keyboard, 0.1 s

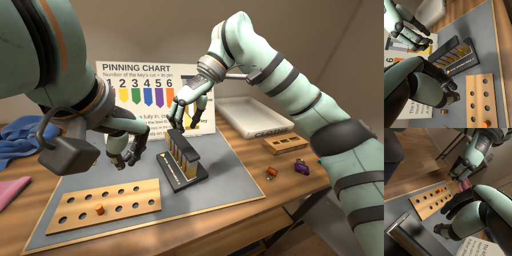R 5 189 284, -3 100 0, -84 -3 -55, 19, tips 13 24 105, 18 55 105, 3 55 105. L -96 200 177, -21 98 -4, -53 -15 -83, 3, tips 13 -31 105, 18 -47 105, 4 -47 105. Base. Head -16 17. Camera 378, 5 56 82, 100 -9 0

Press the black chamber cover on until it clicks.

R> d2 r2 s8 z25 thumb 0 -2 0 index 0 2 0 middle 0 2 0
